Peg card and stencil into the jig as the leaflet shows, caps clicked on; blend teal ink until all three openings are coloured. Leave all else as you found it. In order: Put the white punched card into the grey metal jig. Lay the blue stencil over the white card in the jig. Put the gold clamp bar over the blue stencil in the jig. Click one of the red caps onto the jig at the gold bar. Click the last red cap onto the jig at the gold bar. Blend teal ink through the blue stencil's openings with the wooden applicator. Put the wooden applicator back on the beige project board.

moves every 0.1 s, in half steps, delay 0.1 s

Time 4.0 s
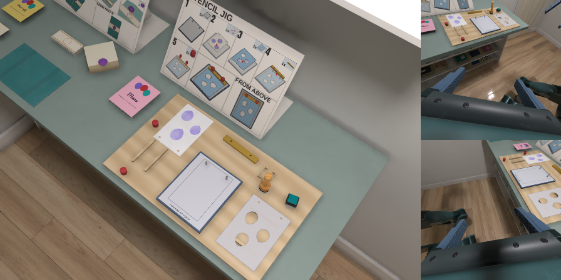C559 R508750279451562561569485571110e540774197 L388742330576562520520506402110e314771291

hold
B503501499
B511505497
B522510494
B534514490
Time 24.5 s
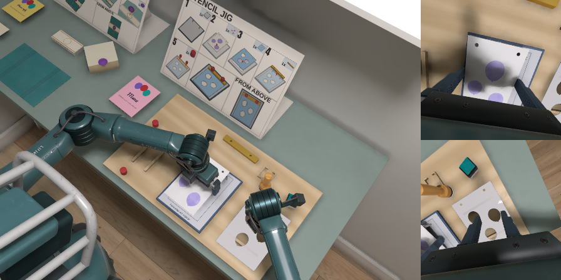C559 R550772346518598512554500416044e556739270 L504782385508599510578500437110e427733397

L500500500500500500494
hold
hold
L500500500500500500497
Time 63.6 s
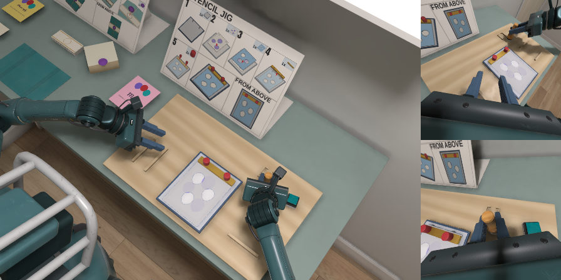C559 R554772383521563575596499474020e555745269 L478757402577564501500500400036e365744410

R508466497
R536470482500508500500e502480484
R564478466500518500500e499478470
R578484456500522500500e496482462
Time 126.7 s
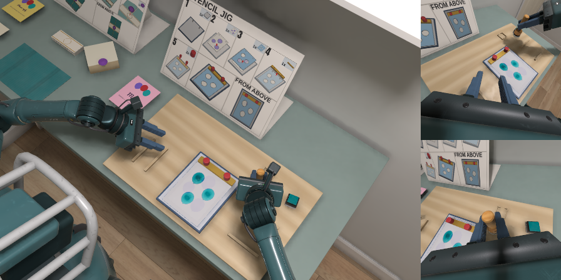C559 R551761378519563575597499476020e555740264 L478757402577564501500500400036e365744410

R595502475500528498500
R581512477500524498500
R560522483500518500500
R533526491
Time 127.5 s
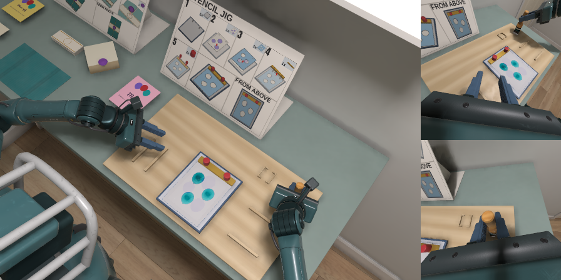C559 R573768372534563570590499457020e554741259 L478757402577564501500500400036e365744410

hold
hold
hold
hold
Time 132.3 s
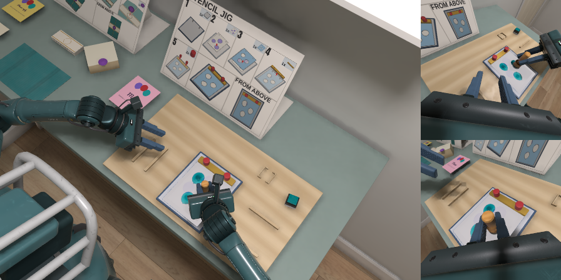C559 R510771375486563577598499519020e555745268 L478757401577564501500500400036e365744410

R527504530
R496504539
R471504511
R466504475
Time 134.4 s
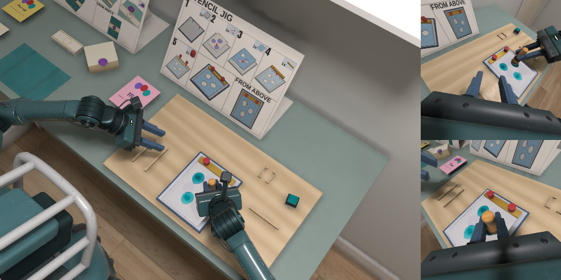C559 R513771377485563576598499519020e555744269 L478757402577564501500500400036e365744410

R514476500500504498500
R532478499500510498500
R562486496500520500500
R586492495500528502500
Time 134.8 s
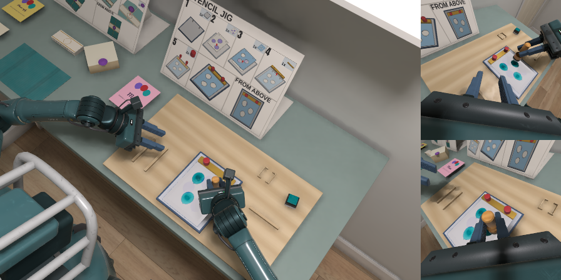C559 R518767377490564577599498514020e555742267 L478757402577564501500500400036e365744410

R598496493500530500500
R600498493500530500500
R600496493500532500500
R600496493500532500500
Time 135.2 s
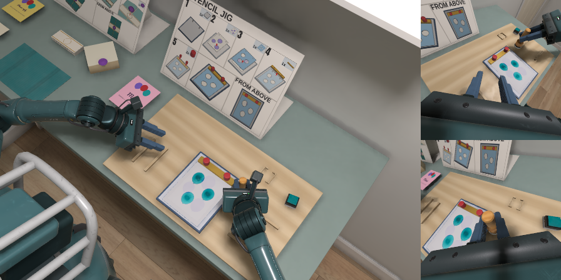C559 R540766375507563577600499491020e555740261 L478757402577564501500500400036e365744410

R598496491500530498500
R600496491502532498500
R600496491502532500500e500494498
R594498492500528500500e502490500
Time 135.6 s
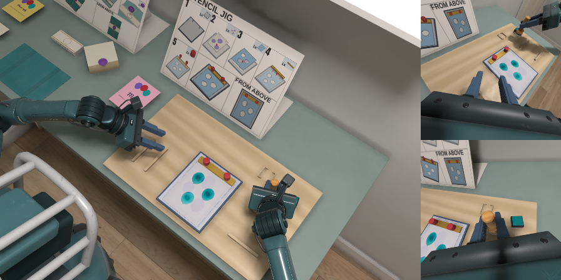C559 R561765373525563574595499468020e554739259 L478757402577564501500500400036e365744410

R564502494500520500500e501498506
R530512497500510500500e500502500
R508522499e500502498
R502524500e499504496
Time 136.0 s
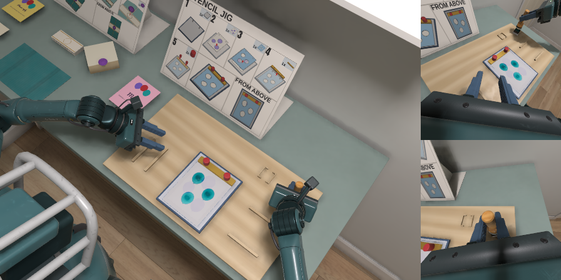C559 R573766372534563570590500457020e554739259 L478757401577564501500500400036e365744410

R500516500e500504498
Re500502498
hold
hold
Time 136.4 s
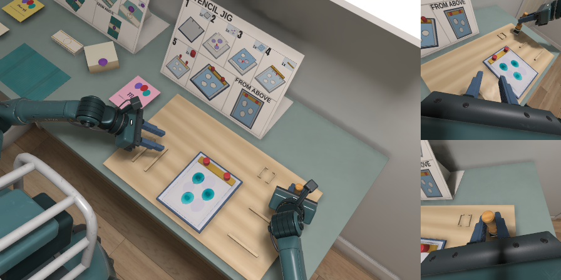C559 R573768372534562570590499457020e554739259 L478757402577564501500500400036e365744410

hold
hold
hold
R500496500
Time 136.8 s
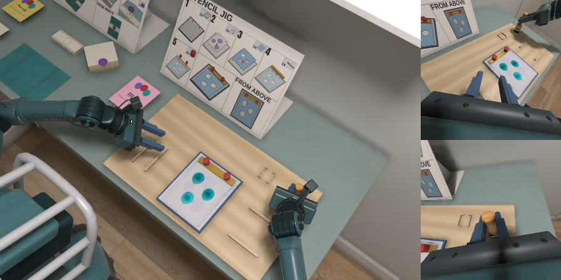C559 R573768372534562570590499457020e554740259 L478757401577564501500500400036e365744410

R498484500
R484476502500496500500
R464480502500492500500
R434492502500484500500
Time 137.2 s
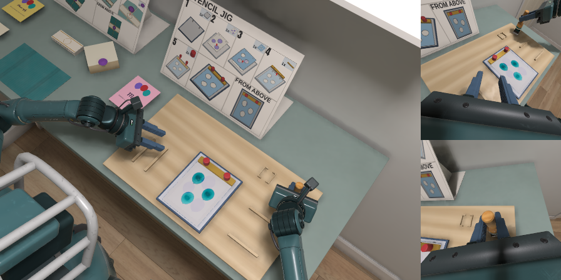C559 R571765372533563571591499459020e554739259 L478757402577564501500500400036e365744410

R410500504500476500500
R397504504500474500500
R395504504500474500500
R397504504500474500500
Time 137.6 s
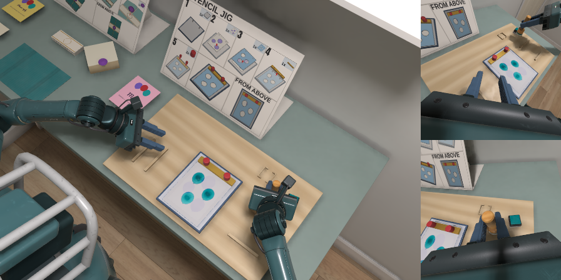C559 R551765373521563575597499474020e554740259 L478757402577564501500500400036e365744410

R397504504498474500500
R395504504498474500500
R395504504500474500500
R397506502500474500500
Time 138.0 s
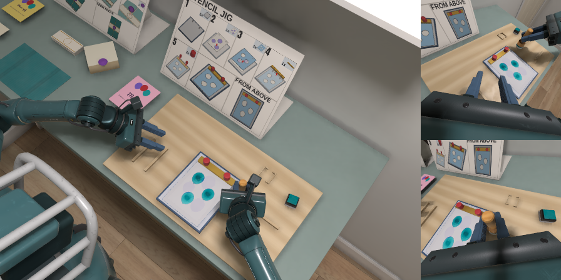C559 R528766374506563577600498493020e555742265 L478757402577564501500500400036e365744410

R397506502500474502500e504506538
R397504502500474502500e503508544
R403504501500474500500
R433510500500482500500
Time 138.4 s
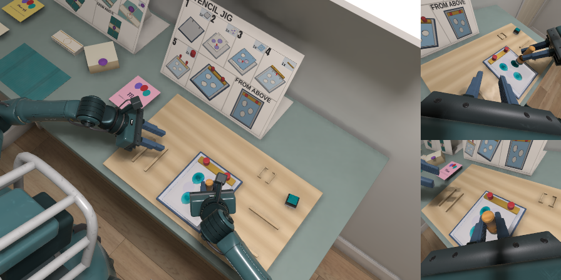C559 R506767375491563577599499513020e555745274 L478757402577564501500500400036e365744410

R466516501500492500500
R486520500
R494522501500498500500
R488514514
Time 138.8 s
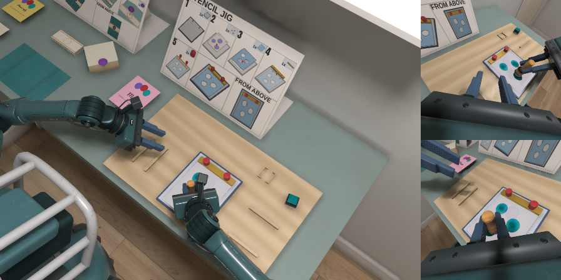C559 R499771375486563576598499519020e555748277 L478757402577564501500500400036e365744410

R477504522
R471504494
R478504465
R509504466
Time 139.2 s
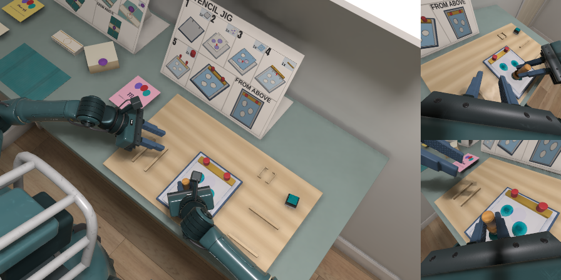C559 R494772375486563577598498519020e554750280 L478757402577564501500500400036e365744410

R537504490
R532504521
R513504543
R501504534
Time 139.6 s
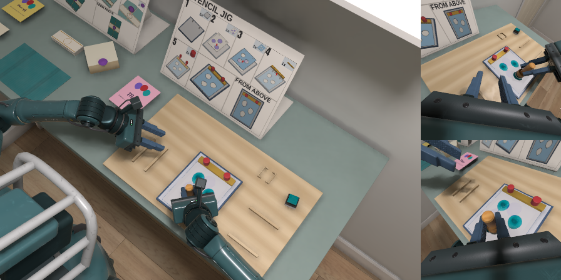C559 R499772375486563576598499520020e554749279 L478757401577564501500500400036e365744410

R502504514
hold
hold
R480504489e499500508
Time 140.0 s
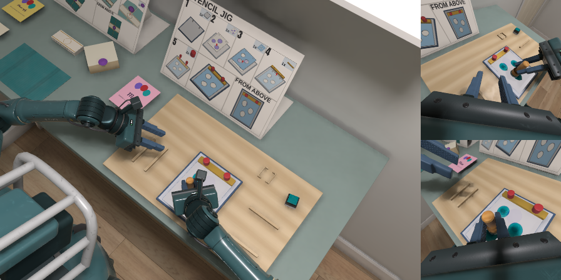C559 R498772378485563576598499520020e554749280 L478757401577564501500500400036e365744410

R462504474e498502512
R480504463
R515504465
R534504497
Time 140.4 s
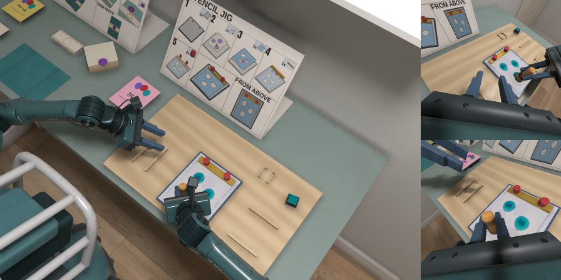C559 R495772372486563577598499520020e555748277 L478757402577564501500500400036e365744410

R533504531
R504504536
R470504517
R469504483
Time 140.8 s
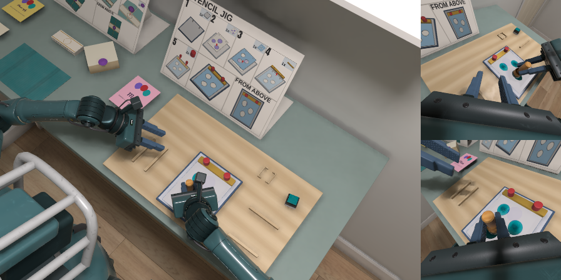C559 R496772377486563576598498520020e554750281 L478757402577564501501500400036e365744410

R488504459
R518504475
R539504506
R525504531
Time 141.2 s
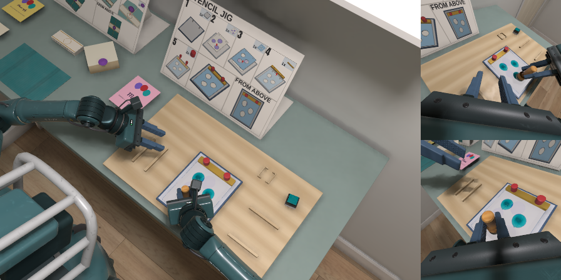C559 R498772373485563576598499520020e555748276 L478757401577564501500500400036e365744410

R496504537e499504543
R471504509
R468504475
R494504464
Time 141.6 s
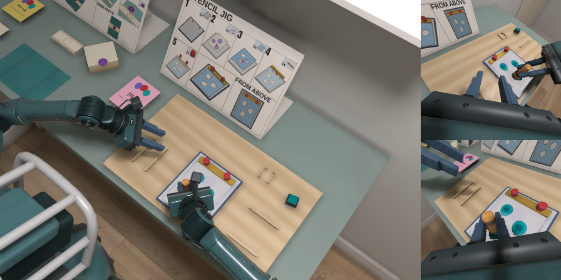C559 R494772375486563577598498519020e554749281 L478757402577564501500500400036e365744410

R527504478
R536504511
R524504539
R490504530
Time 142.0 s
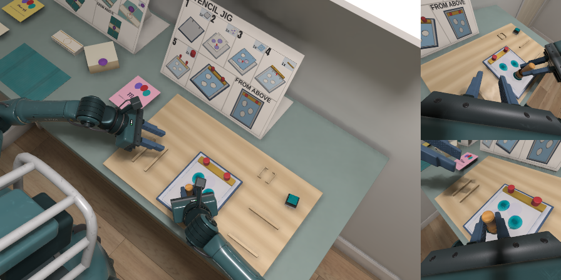C559 R499772376486563576598499520020e555748278 L478757401577564501500500400036e365744410

R464504502
R471504472
R500504460
R524504484
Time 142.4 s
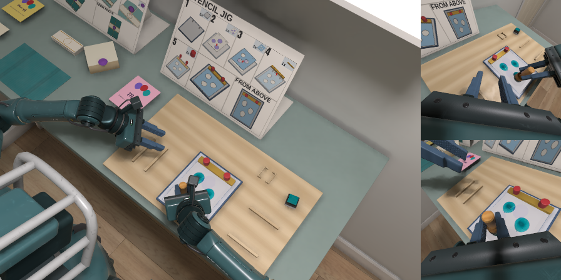C559 R495772372486563577598498519020e554749278 L478757402577564501500500400036e365744410

R533504517
R526504522
hold
hold
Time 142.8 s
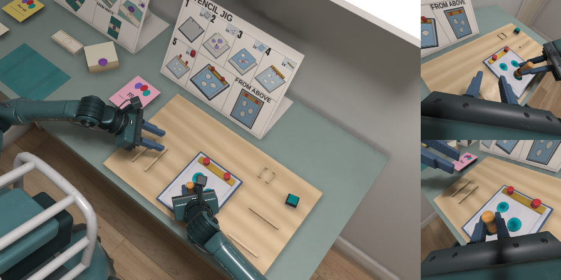C559 R499772375485563576598499520020e555749276 L478757401577564501500500400036e365744410

hold
R504492501e502490502
R502482500e503484506
R500470500
R506466501500502500500
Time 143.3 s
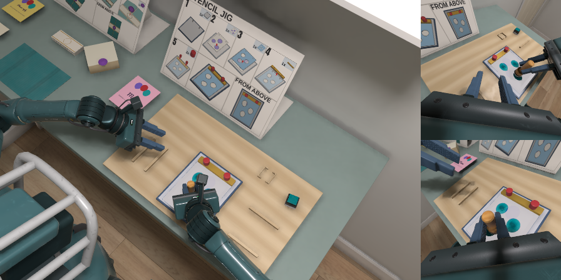C559 R499769375486563576598499519020e555746277 L478757402577564501500500400036e365744410

R540472508500510500500
R577484514500518500500
R596494516500522500500
R597498515500524500500
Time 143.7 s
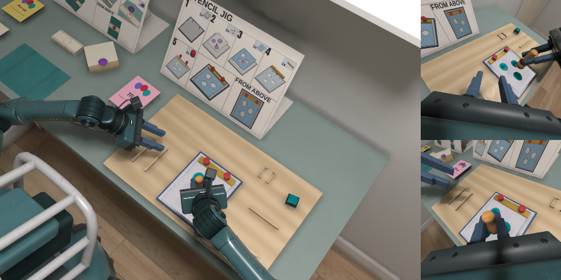C559 R510764377493563577599499510020e556743273 L478757402577564501500500400036e365744410

R597500515500524500500
R599502515500524500500
R599500515502524500500
R597500515502526500500e501490492
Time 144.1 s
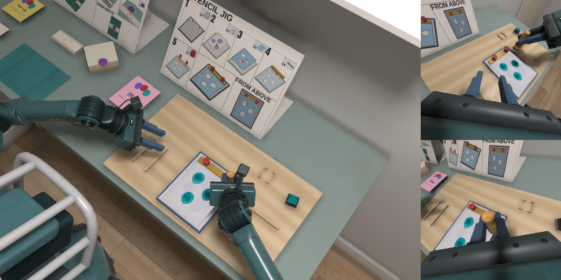C559 R531764380506563577600499493020e555742269 L478757402577564501500500400036e365744410

R596506516500526500500
R591512514500524498500
R562526509500516498500
R529534504
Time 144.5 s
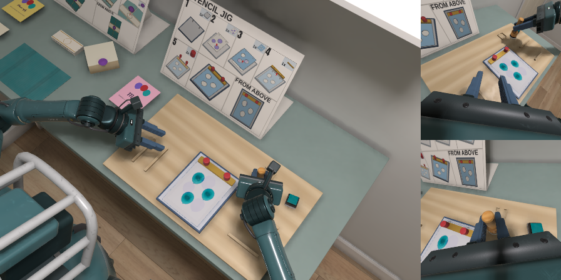C559 R552766383520563575597499475020e555742269 L478757402577564501500500400036e365744410

R508532501
R504524499
R500522500
R500520500
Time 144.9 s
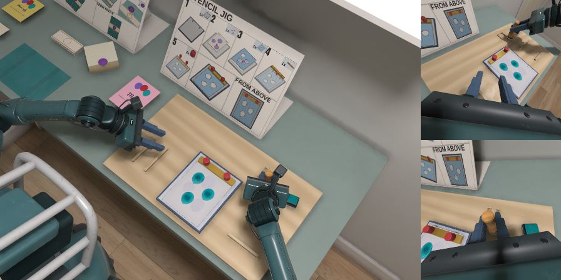C559 R554772383521563575596499474020e555744269 L478757402577564501500500400036e365744410

R498512500
hold
hold
R500502500500500502528
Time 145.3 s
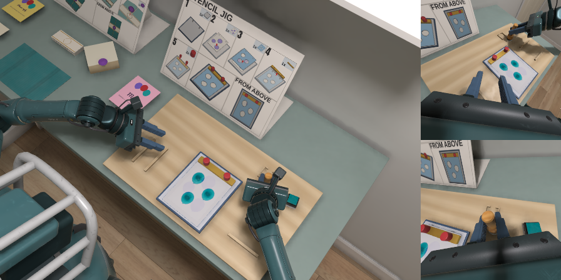C559 R554774383521563575596498474020e555745269 L478757402577564501500500400036e365744410

hold
hold
R500500500
hold
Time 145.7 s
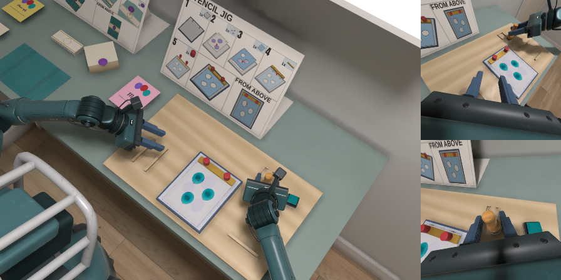C559 R554774383521563575596499474047e555745268 L478757402577564501500500400036e365744410

hold
R497492494
R495480483
R493464471
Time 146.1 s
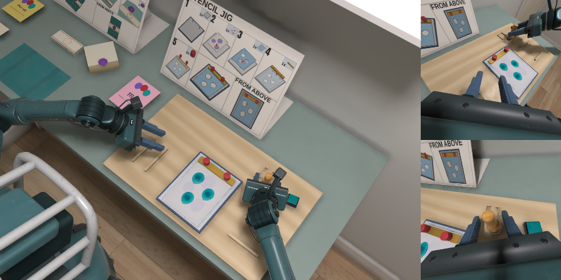C559 R553773382521563575596499474048e555744267 L478757402577564501500500400036e365744410

R490452463
R490438461
R490424461
R491424465
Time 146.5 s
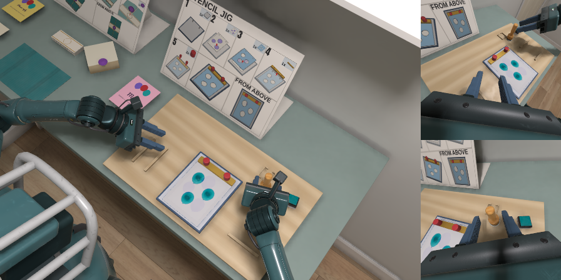C559 R551761374521563575596499474048e555738260 L478757402577564501500500400036e365744410

R494438475
R498462486
R499484496
R500496500
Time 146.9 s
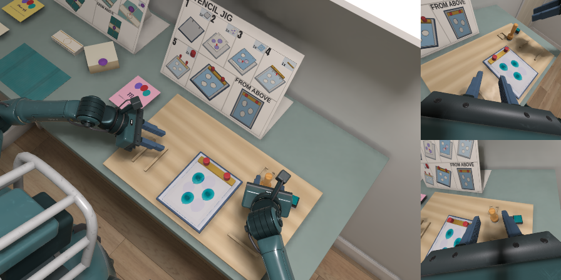C559 R550750369521563575596499474048e554736258 L478757402577564501500500400036e365744410

hold
hold
hold
hold
